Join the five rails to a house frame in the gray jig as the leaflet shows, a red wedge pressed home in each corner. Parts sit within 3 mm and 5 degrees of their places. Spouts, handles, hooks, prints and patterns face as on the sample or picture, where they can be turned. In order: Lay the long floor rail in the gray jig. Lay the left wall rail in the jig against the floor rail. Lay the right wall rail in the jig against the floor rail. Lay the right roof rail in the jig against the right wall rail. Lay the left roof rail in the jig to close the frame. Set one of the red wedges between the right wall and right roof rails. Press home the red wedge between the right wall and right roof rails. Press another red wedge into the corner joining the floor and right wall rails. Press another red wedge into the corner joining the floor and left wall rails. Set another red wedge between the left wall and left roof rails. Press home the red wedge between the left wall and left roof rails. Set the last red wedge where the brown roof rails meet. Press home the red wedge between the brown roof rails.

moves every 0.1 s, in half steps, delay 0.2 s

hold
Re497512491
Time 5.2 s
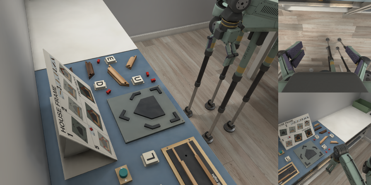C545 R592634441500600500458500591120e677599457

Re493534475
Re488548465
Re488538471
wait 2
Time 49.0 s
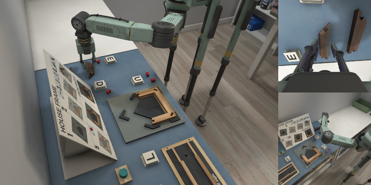C545 R442677470500600500405500468040e529614445

hold
R500502500
hold
hold
hold
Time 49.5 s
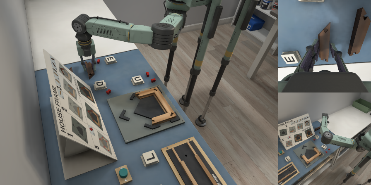C545 R442679470500600500405500468028e529615445

hold
hold
R500480500e499484504
R501458498e503474505
R510432488500504500500e513466504
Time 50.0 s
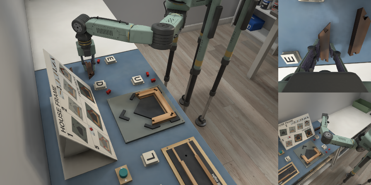C545 R442679470500600500405500468027e529614445

R524422476500508500500e527466502
R544438453500516500500e552476494
R564466432500522500500e572494485
R573488420500524500500e581506482
R573498420501524498500e578512485
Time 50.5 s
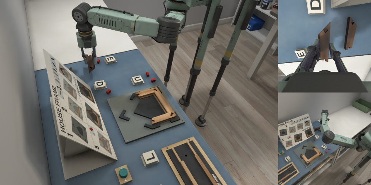C545 R451663461499600500402499479027e540608444

R573500420501526498500e574512490
R577502417499526497500e578514493
R576500419498524499500e575516496
R576500419498526499500e570516499
R573500420500526500500e565516502
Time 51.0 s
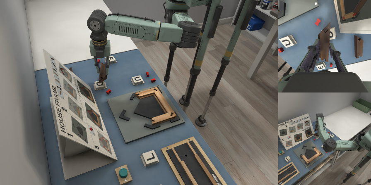C545 R470663440500600500400500501027e560611442

R573500420500526500500e560512504
R573500420500524500500e554510507
R573500420499524497500e548512507
R573504420499526497500e544512508
R569508427498524499500e538514506
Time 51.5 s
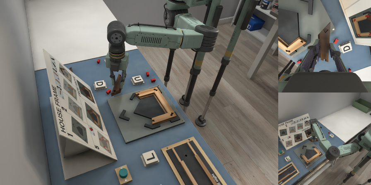C545 R488663421499600500402499522027e576615443

R548524448500516500500e528516505
R525536474500508500500
R507534490
R501520498498502499500
hold
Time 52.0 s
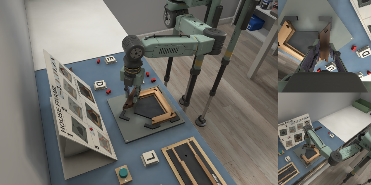C545 R501668407500600501407500536027e582619444

R499504502
hold
hold
hold
R500502500
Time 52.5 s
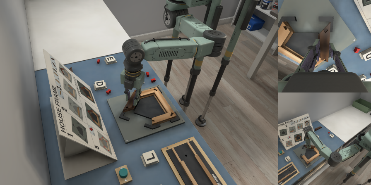C545 R501670407500600500407500537027e583620444

R501506498
R501514498
R500518500
R500522500
R500520500
R500518500
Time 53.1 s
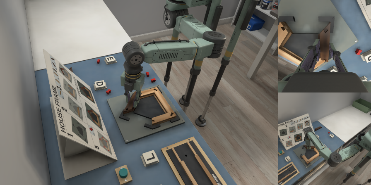C545 R501674407500600500407500537027e583622443

R500514500
R500508500
hold
hold
R500502500500500500513
R500500500
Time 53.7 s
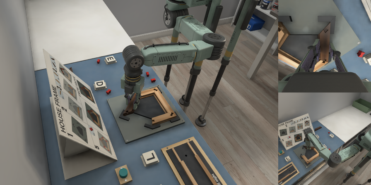C545 R501676407500600500407500537027e583624443

hold
hold
hold
hold
hold
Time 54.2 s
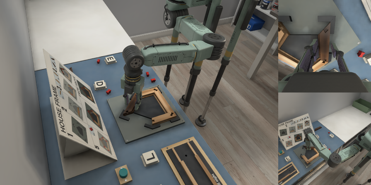C545 R501676407500600500407500537040e583624443

hold
R500482500
R497460503500498500500e497474503
R483440514500494500500e485462501
R466434529500490500500e475460500
R444454545500484500500
R427480557500480500500
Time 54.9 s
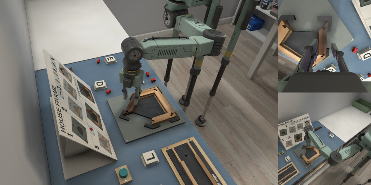C545 R497665410500600500406500533040e580617443

R419496564502478501500
R419500564500476500500e437486493
R417500564500476500500e434482496
R416500561500476500500e430488497
R414500559502476501500e425492499
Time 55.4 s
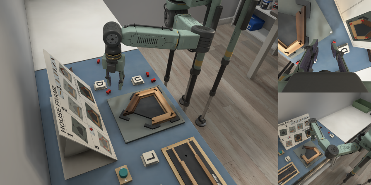C545 R474663428500600500401500511040e565613442

R414500554500476500500e424492503
R410500551499476502500e418492508
R408500551499476502500e415494511
R405500549500476500500e409496517
R406500544500476500500e409498522
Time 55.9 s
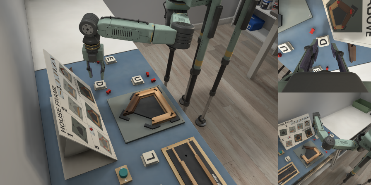C545 R453663441500600500400500491040e543611443

R405500543499476502500e407500527
R405502541499478502500e412500533
R410510539499478502500
R418520535499480502500
R445534522499486502500
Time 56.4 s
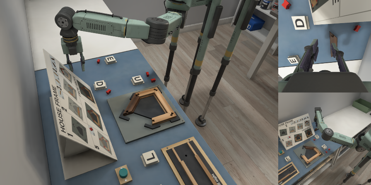C545 R429663452500600500405501470040e518611451

R476542509
R496538501
R500530500
R500520500500500500500
R500512500
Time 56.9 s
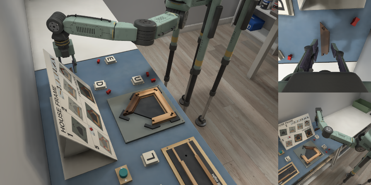C545 R421672455500600500407500464040e511617453

R500506500
R501504498
hold
hold
hold
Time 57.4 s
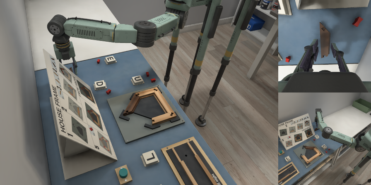C545 R421674455500600500407500464040e511618453

R500506500e502496501
R500514500500498500500
R501522498
R503522499
R502516501
R500508500500500500460
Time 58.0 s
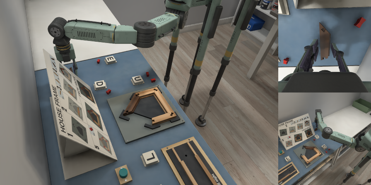C545 R421678455500600500407500463040e511619452

R498504499
hold
hold
hold
hold
